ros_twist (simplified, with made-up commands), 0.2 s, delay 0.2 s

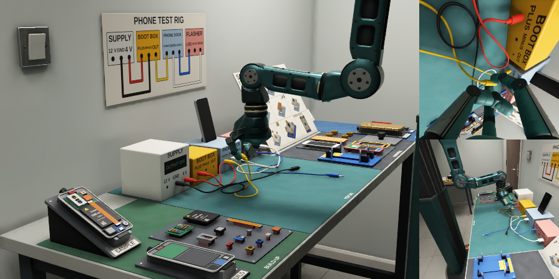R 413 14 75, 47 -34 -81, 66 -48 58, 21, tips 0 30 106, 11 6 153, -12 7 154. Base. Camera -381 1265 454, 57 -79 -22, -81 -59 -1

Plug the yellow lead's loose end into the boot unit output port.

twist: {linear: {x: 0.092, y: 0.024, z: -0.017}, angular: {x: 0.04, y: 0.15, z: 1.10}}
gripper: {position: 0.006}
thumb: {thumb_x: 0.000, thumb_y: 0.000, thumb_z: 0.000}
index: {index_x: 0.000, index_y: 0.000, index_z: 0.000}
middle: {middle_x: 0.000, middle_y: 0.000, middle_z: 0.000}
cmd_vel: {linear: {x: 0.000, y: 0.000}, angular: {z: 0.00}}
